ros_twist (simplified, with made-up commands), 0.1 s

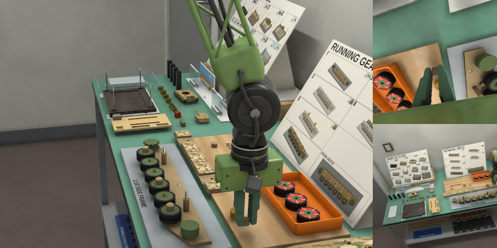R 888 -248 30, 0 0 -100, -100 2 0, 14. Base. Camera 559 -1020 580, 25 89 -39, 96 -27 0

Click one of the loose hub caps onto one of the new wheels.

twist: {linear: {x: -0.071, y: 0.077, z: 0.109}, angular: {x: 0.00, y: 0.00, z: 0.00}}
gripper: {position: 0.000}
cmd_vel: {linear: {x: 0.000, y: 0.000}, angular: {z: 0.00}}
